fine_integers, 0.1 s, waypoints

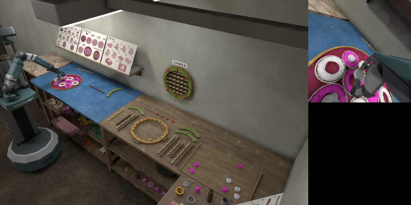R -53 597 44, 0 0 -100, -16 99 0, 20, tips 16 23 106, 17 71 108, 6 45 63. Base. Camera 2300 -544 1393, -51 63 -59, 78 62 -1
-5299,59654,4449,2511,-31299,-21,2036,1579,2265,10623,1684,7064,10758,645,4537,6260,0,0,0

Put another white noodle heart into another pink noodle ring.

-4738,59813,3192,2488,-31318,-30,490,1567,2742,10440,1803,6527,10586,647,4546,6262,15,0,-5
